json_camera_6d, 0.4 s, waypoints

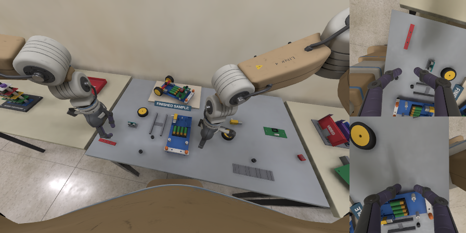R 124 104 526, -2 57 82, -44 73 -52, 27, tips 0 -22 146, 0 21 146. L -268 56 501, 0 58 82, -7 -82 57, 26, tips 0 22 146, 0 -21 147. Base. Head 0 54. Camera 1376, 0 -58 -81
{"right": {"position": [0.124, 0.104, 0.526], "rotation": [0.899, 0.370, -0.236, -0.439, 0.732, -0.521], "gripper": 0.027, "thumb": [0.000, -0.022, 0.146], "index": [0.000, 0.021, 0.146]}, "left": {"position": [-0.268, 0.056, 0.501], "rotation": [-0.998, 0.054, -0.041, -0.068, -0.816, 0.574], "gripper": 0.026, "thumb": [0.000, 0.022, 0.146], "index": [0.000, -0.021, 0.147]}, "base": [0.000, 0.000, 0.000], "head": [-0.001, 0.948]}

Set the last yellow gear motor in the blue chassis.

{"right": {"position": [0.251, 0.053, 0.580], "rotation": [0.967, 0.214, -0.137, -0.254, 0.791, -0.557], "gripper": 0.027, "thumb": [0.000, -0.023, 0.146], "index": [0.000, 0.022, 0.146]}, "left": {"position": [-0.268, 0.056, 0.501], "rotation": [-0.998, 0.054, -0.041, -0.068, -0.817, 0.573], "gripper": 0.025, "thumb": [0.000, 0.022, 0.147], "index": [0.000, -0.021, 0.147]}, "base": [0.000, 0.000, 0.000], "head": [0.001, 0.948]}
